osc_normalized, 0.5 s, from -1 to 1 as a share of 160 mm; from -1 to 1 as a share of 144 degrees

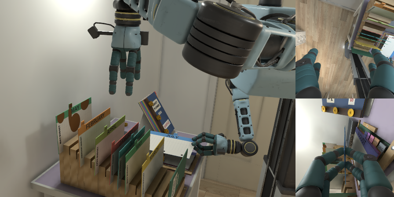R 187 -239 78, 100 -6 -4, -4 -11 -99, 0, tips 19 -6 130, 19 5 130, -19 6 130, -19 -6 130. L 415 218 461, 0 0 -100, 0 -100 0, 112, tips 19 66 131, 19 -66 131, -19 -66 131, -19 66 131. Base. Camera 301 895 663, 8 -94 -33, -99 -11 6

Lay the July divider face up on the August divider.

[-0.002, -0.002, -0.091, 0.008, 0.004, -0.003, 1.00, 0.000, 0.000, 0.000, 0.000, 0.000, 0.000, 0.000, 0.000, 0.000, 0.000, 0.000, 0.000, 0.000, 0.000, 0.000, 0.000, 0.000, 0.000, -1.00, 0.000, 0.000, 0.000, 0.000, 0.000, 0.000, 0.000, 0.000, 0.000, 0.000, 0.000, 0.000, 0.000, 0.000, 0.000]
